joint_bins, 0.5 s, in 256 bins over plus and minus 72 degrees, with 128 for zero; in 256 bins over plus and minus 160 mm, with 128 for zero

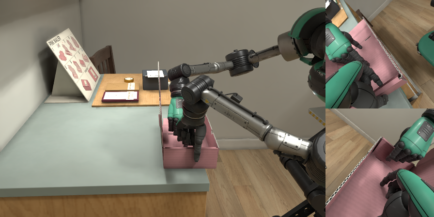R joints 64 33 -62 84 90 -70 -50, 509 -44 866, 0 1 -100, 0 100 1, 51, tips 14 2 124, 15 91 125, 6 43 72, -10 40 65, -22 39 59. L joints 57 32 -48 92 74 -90 -45, 490 99 889, 1 23 -97, 1 97 23, 9, tips 15 -30 125, 15 -65 125, 7 -44 66, -10 -41 59, -22 -41 54. Torso joints 253. Base. Camera 610 906 1347, -3 -93 -36, -100 3 1

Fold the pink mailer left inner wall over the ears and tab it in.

128 128 128 128 128 128 128 125 128 128 128 128 128 128 128 128 128 128 128 128 128 128 128 132 125 122 126 122 124 131 24 128 131 128 128 124 128 128 128 132 128 128 131 128 129 130 128 128 128 128
